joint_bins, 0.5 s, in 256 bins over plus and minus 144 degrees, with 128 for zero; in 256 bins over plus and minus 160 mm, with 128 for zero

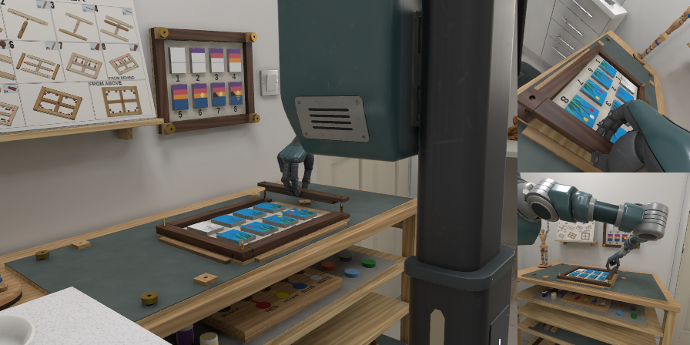R joints 51 76 -65 92 118 -71 -86, 436 -330 78, 0 0 -100, 0 100 0, 22, tips 15 28 124, 22 65 126, 6 65 125, -10 38 58, -22 42 51. Torso joints 701. Base. Camera -322 611 357, 68 -71 -19, -73 -69 -4

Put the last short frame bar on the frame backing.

127 127 128 126 129 127 127 19 128 128 128 128 128 128 128 128 128 128 128 128 128 128 128 128 128 128 128
